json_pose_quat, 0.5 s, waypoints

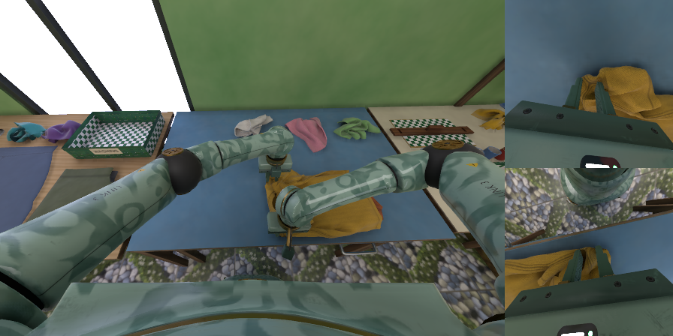R 285 -98 805, -2 0 -100, -4 100 0, 25. L 491 -77 805, 0 1 -100, 5 -100 -1, 25. Base. Head 0 54. Camera 137 0 1369, 58 0 -81, 0 -100 0
{"right": {"position": [0.285, -0.098, 0.805], "rotation": [0.009, 0.019, -1.000, -0.001], "gripper": 0.025}, "left": {"position": [0.491, -0.077, 0.805], "rotation": [0.003, -1.000, -0.024, 0.001], "gripper": 0.025}, "base": [0.000, 0.000, 0.000], "head": [0.001, 0.949]}

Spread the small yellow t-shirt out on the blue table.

{"right": {"position": [0.284, -0.098, 0.801]}, "left": {"position": [0.492, -0.077, 0.803]}}
